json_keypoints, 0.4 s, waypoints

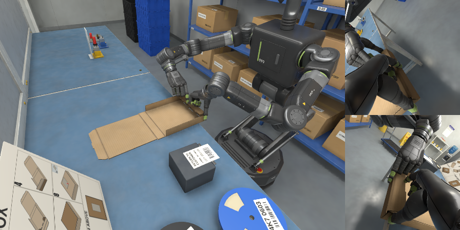R 581 -65 844, -6 27 -96, 6 96 26, 64, tips 17 -7 124, 15 101 125, 6 44 74, -10 41 66, -21 39 59. L 550 41 827, 10 0 -99, 11 99 1, 69, tips 15 12 123, 17 -100 126, 6 -43 72, -10 -40 65, -21 -39 58. Base. Camera 1010 629 1386, -37 -69 -62, -89 46 2
{"right": {"points": [588.4, -96.9, 959.4, 578.3, -105.5, 832.9, 583.2, -24.3, 855.1], "thumb": [16.8, -7.0, 124.3], "index": [14.8, 100.9, 125.0], "middle": [6.3, 43.8, 74.1], "ring": [-10.0, 40.6, 66.2], "little": [-21.2, 39.2, 59.5]}, "left": {"points": [537.7, 41.3, 946.8, 555.1, 85.1, 827.8, 545.2, -3.5, 827.2], "thumb": [15.0, 12.5, 122.9], "index": [17.1, -99.9, 125.7], "middle": [6.2, -43.3, 72.4], "ring": [-9.9, -39.8, 64.6], "little": [-21.4, -39.3, 58.0]}, "base": [0.0, 0.0, 0.000]}

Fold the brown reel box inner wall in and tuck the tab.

{"right": {"points": [598.7, -69.7, 949.0, 578.0, -95.8, 829.0, 581.1, -29.1, 832.6], "thumb": [18.9, 2.7, 126.9], "index": [15.5, 101.2, 125.2], "middle": [6.3, 42.9, 73.7], "ring": [-10.0, 40.6, 66.3], "little": [-21.7, 39.3, 58.9]}, "left": {"points": [542.3, 42.2, 946.9, 554.9, 78.9, 827.5, 548.9, 5.4, 827.1], "thumb": [15.0, 8.5, 124.9], "index": [14.7, -101.3, 125.2], "middle": [6.2, -43.3, 72.9], "ring": [-10.1, -40.2, 65.6], "little": [-21.2, -39.3, 57.9]}, "base": [0.3, 0.2, 0.000]}
